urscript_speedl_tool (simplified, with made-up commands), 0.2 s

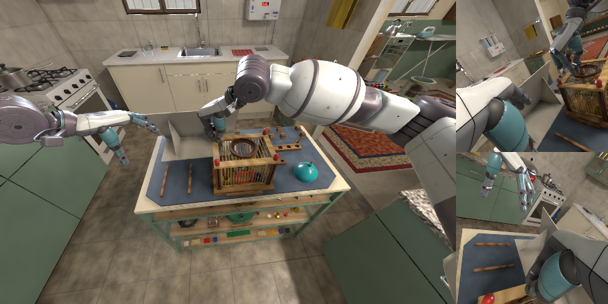R -51 363 428, 0 100 0, -84 0 55, 0, tips 19 46 153, 26 60 154, 9 54 88. L -297 349 377, 25 96 15, -46 25 -85, 119, tips 21 14 152, 30 -129 154, 5 -130 155. Base. Head -14 46. Camera 628, 0 72 70, 100 0 0

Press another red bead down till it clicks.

right: speedl(in_tool([-0.161, 0.132, 0.002, 0.00, 0.00, 0.00]), a=5)
right: rq_move(255)
right: set_thumb([0.000, 0.000, 0.000])
right: set_index([0.000, -0.006, -0.004])
right: set_middle([0.000, 0.000, -0.007])
left: speedl(in_tool([0.000, 0.000, 0.000, 0.00, 0.00, 0.00]), a=5)
left: rq_move(0)
left: set_thumb([0.000, 0.000, 0.000])
left: set_index([0.000, 0.000, 0.000])
left: set_middle([0.000, 0.000, 0.000])
set_base([0.000, 0.000, 0.00])
set_head([0.00, 0.00])
